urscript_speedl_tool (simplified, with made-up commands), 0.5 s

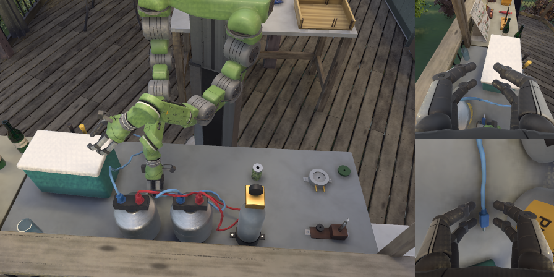R -232 1203 676, -2 95 -31, -4 -31 -95, 30, tips 19 -23 147, 18 23 146, -18 23 147, -18 -23 147. L -386 841 660, -80 60 -4, -5 -1 100, 30, tips 18 23 147, 18 -23 146, -18 -23 147, -18 23 147. Base. Camera 2033, -1 78 62, 100 1 0

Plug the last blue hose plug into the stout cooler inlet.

right: speedl(in_tool([0.000, -0.002, 0.027, 0.01, 0.00, 0.00]), a=5)
right: rq_move(216)
right: set_thumb([0.000, 0.012, -0.001])
right: set_index([0.000, -0.012, 0.000])
right: set_middle([0.000, -0.013, 0.000])
right: set_ring([0.000, 0.013, -0.001])
left: speedl(in_tool([0.000, 0.000, 0.000, 0.00, 0.00, 0.00]), a=5)
left: rq_move(194)
left: set_thumb([0.000, 0.000, 0.000])
left: set_index([0.000, 0.000, 0.000])
left: set_middle([0.000, 0.000, 0.000])
left: set_ring([0.000, 0.000, 0.000])
set_base([0.000, 0.000, 0.000])
